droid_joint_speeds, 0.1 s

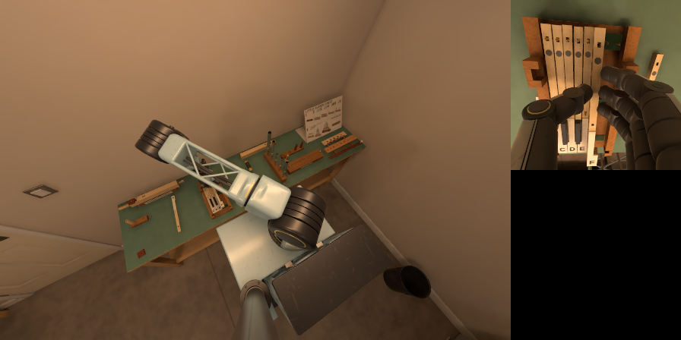R joints -35 79 -18 92 52 18 69, 642 199 80, 0 -8 -100, 3 -100 8, 6, tips 0 -16 176, 30 14 178, 0 13 179, -30 13 178. Torso joints 893. Base. Camera 0 172 1228, 45 -24 -86, -47 -88 0

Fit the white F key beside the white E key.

[0.02, 0.03, 0.02, -0.03, 0.00, -0.02, -0.01, 1.00, 0.000, 0.000, 0.000, 0.000, 0.000, 0.000, 0.000, 0.000, 0.000, 0.000, 0.000, 0.000, 0.000, 0.000, 0.000, 0.00]
